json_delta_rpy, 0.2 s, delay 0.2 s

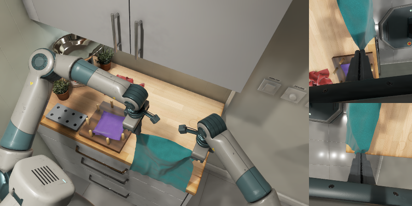R 466 -347 235, 8 1 -100, 100 -2 8, 2. L 465 -83 235, 8 0 -100, -100 2 -8, 2. Base. Camera 17 -306 1092, 57 20 -79, 41 -91 6

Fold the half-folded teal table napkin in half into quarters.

{"right": {"position": {"x": 22.4, "y": -0.6, "z": -9.0}, "rotation": {"roll": 0.3, "pitch": -1.7, "yaw": -0.1}, "grip": 0.03}, "left": {"position": {"x": 22.4, "y": 0.3, "z": -9.6}, "rotation": {"roll": 0.2, "pitch": -1.2, "yaw": 0.0}, "grip": 0.03}}
